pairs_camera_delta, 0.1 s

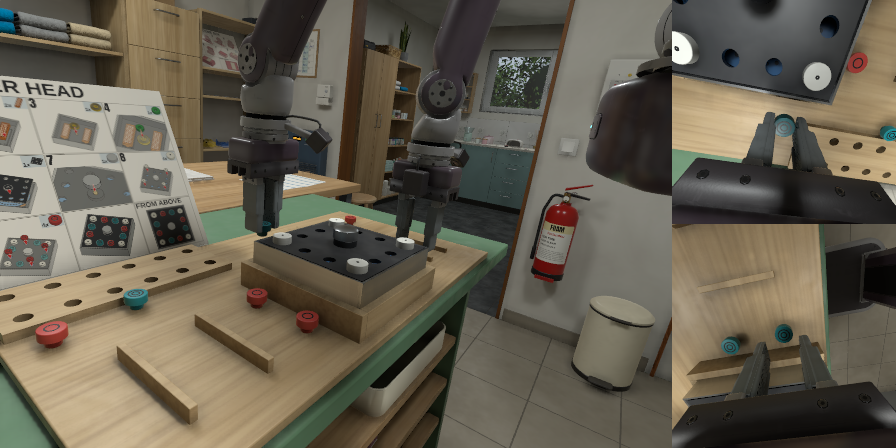R 129 24 620, -10 95 28, 79 25 -56, 38. L -112 -5 579, -9 95 30, -59 19 -78, 24. Base. Camera 262, 9 -95 -28

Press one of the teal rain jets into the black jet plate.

R: position x=+0 y=+0 z=+0 rotation rx=+0.1 ry=+0.0 rz=+0.1 | L: position x=+26 y=-26 z=-33 rotation rx=-0.4 ry=+0.1 rz=-0.4 grip=-12
